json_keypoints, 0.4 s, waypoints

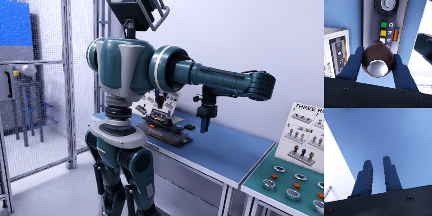R 272 -277 122, 0 1 -100, 100 -2 0, 19. L 297 30 199, 0 0 -100, -99 13 0, 47. Base. Camera -655 -759 540, 74 60 -30, 65 -76 8
{"right": {"points": [271.9, -278.7, 241.7, 252.1, -276.9, 121.8, 290.9, -277.6, 121.7]}, "left": {"points": [296.7, 29.8, 319.2, 263.6, 34.3, 199.2, 329.6, 26.0, 199.1]}, "base": [0.0, 0.0, 0.000]}

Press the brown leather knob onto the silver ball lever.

{"right": {"points": [271.9, -278.9, 241.7, 252.1, -277.0, 121.8, 290.9, -277.7, 121.6]}, "left": {"points": [287.5, -37.2, 347.9, 263.4, -22.3, 227.8, 311.4, -53.2, 228.0]}}
